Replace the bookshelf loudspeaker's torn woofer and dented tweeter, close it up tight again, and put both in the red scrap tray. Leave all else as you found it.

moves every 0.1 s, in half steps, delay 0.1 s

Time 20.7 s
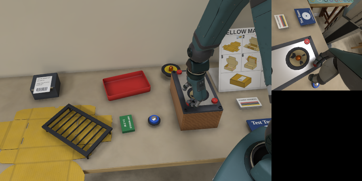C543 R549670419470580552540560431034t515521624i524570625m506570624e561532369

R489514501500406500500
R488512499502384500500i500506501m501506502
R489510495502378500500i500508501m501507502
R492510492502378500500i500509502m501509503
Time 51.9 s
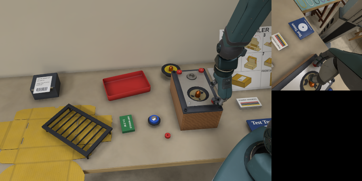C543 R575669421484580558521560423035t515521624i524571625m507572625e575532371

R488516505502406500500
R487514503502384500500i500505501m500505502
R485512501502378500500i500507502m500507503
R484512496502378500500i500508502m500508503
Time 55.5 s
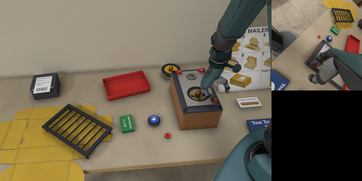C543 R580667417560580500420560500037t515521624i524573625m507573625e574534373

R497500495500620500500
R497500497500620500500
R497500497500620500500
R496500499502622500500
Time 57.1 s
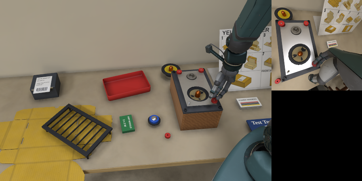C543 R574667415450580467567560544036t515521624i524572625m507572625e580532371

R499500504500620500500
R499500504500622500500
R501500504500620500500
R503500505500620500500
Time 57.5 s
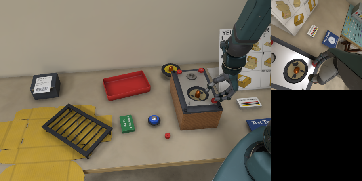C543 R573667418443580519576560475036t515521624i524572625m507572625e578531369

R503504503500622500500
R503508503500614500500
R500516506500572500500
R498520508500518500500
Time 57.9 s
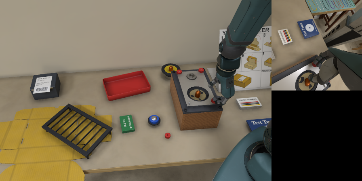C543 R575668420478580556530560426036t515521624i524572625m507572625e575531369

R497514505500454500500
R493508502500404500500
R492508500500382500500i500504501m500504501
R490508498500378500500
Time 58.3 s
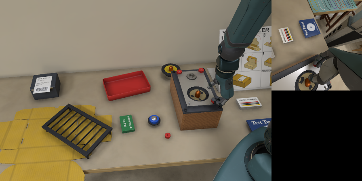C543 R574670421471580553539560430033t515521624i524569624m506569624e576532371

R493506494502378500500i500505502m500506502
R494508492502376500500i500505502
R496508491500376500500i500506501m500506502
R497508489500376500500i501507501m500507502
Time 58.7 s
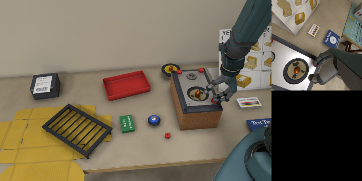C543 R572670418440580504580560494033t515521624i523569625m506570624e578533372

R499508487500378500500
R503508486500378500500i501507501m501508502
R505508489498376500500i501508501
R507508489498376500500i501508502m501508503
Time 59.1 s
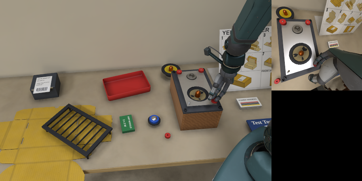C543 R573669414459580456554560559034t515521624i524570625m506570625e579534373

R510510492498376500500m500508503
R510510494498376500500i500508502m500509503
R511510497498378500500i500509501m500509502
R513510499498378500500
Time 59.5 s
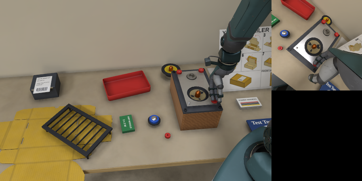C543 R577669413509581441488559580035t515521624i524570626m507571625e578535375

R512510501496376499500m500509502
R511512505496378499500i500509501
R509512506498378500500
R508512508498378500500m500509502
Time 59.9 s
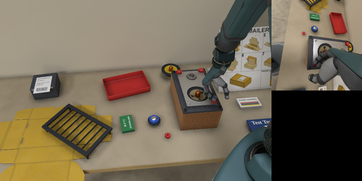C543 R579669415549580465436560548036t515521624i524572625m506572625e575535375

R506512510498376500500i501509501
R504512509498378500500
R501512511498378500500i501510501
R500512510498378500500
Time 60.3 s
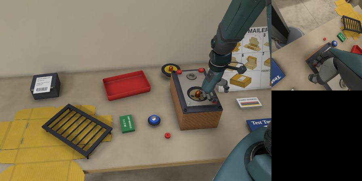C543 R580669419556580522425560472036t515521624i524572625m506572625e573534373

R498512510498376500500
R496510507498384500500m501510502
R496498501500426500500
R497488495500480500500
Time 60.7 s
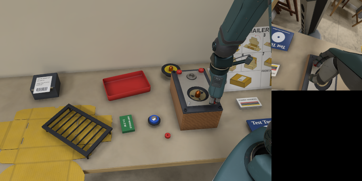C543 R578669421520580557474560424036t515521624i523572625m506572625e573533372

R500488492500544500500
R503494495500592500500i501503500m500503500
R504498499500616500500i500494499m500494498
R504500499500620500500i499492499m499492498
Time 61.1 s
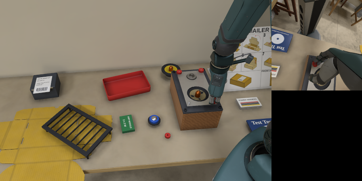C543 R578667420532580551458560432045t515521624i525581626m507581627e573532370

R501500496500620500500
R501500494500620500500i499497500m500496500
R501500494500622500500m500498500
R501502496500614500500i500499500
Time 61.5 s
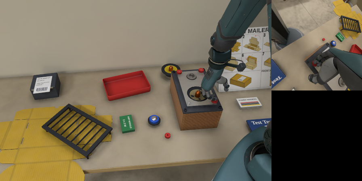C543 R580667418560580507421560490038t515521624i524573625m506573625e573533372

R500502498500570500500
R499500498500526500500
hold
R500500500
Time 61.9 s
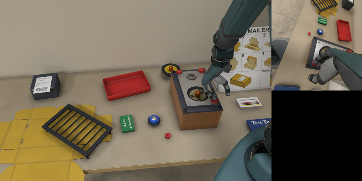C543 R580667416555580475427560533037t515521624i524573625m506572625e575534374

R500500500500506500500
R500500500500548500500
R499500498500594500500
R497500497500616500500
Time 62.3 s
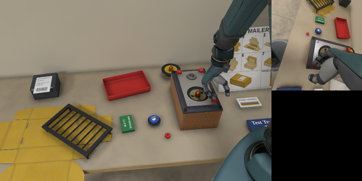C543 R579667415551580467433560543037t515521624i524572625m506572625e575534374

R497500497500620500500
R496500499500620500500
R496500499500620500500
R496500501502622500500
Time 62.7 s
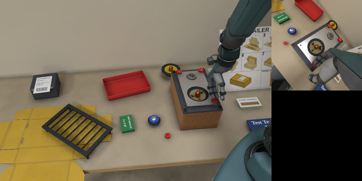C543 R577667414508580440490561579037t515521624i524572625m506572625e578534374

R496500501502622500500
R496500501500620500500
R497500503500620500500
R497500505500622500500
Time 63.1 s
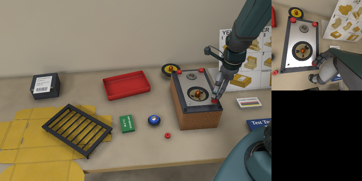C543 R574667414458580457555560558036t515521624i524572625m506572625e579533371

R497500503500622500500
R499500504500620500500
R501500504500620500500
R501502504500622500500
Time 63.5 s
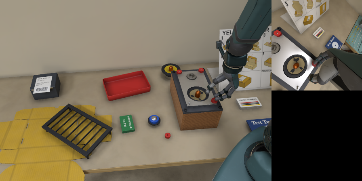C543 R573667417440580505580560493036t515521624i524572625m506572625e579531369

R501502504500622500500
R503504503500622500500
R503506503500612500500
R500514506500570500500
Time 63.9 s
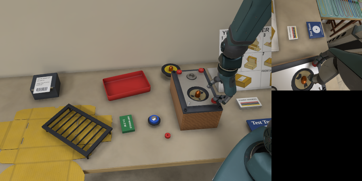C543 R574667420467580551544560434036t515521624i524572625m506572625e576530369

R498520508500518500500
R497514505500456500500
R493508502500406500500
R492508498500384500500i501504501m500504501
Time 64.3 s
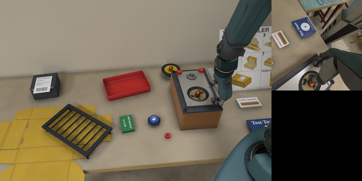C543 R575669421476580555532560427033t515521624i523569625m506569624e575532371

R493508496500378500500
R493506494500376500500i501505501m501506501
R494506492500376500500i501506501m501506502
R496508491502378500500m501507502
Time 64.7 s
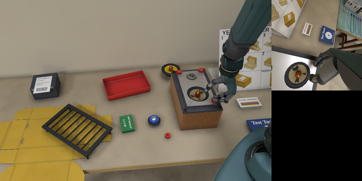C543 R572670418442580517576560477033t515521624i524569625m506569624e578532371

R499508489502378500500i500507501
R500508490500376500500m500507502
R502508490500376500500i500507502m500508503
R506508491500376500500i500507502
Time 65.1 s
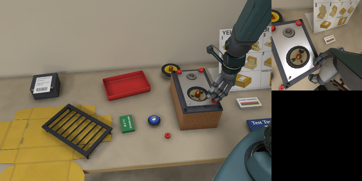C543 R573669415450580466566560545034t515521624i524570625m506570624e579534373

R508508492498378500500i501508502m501509503
R508510494498378500500
R510510494498376500500i501509501
R511510497498378500500m500510502
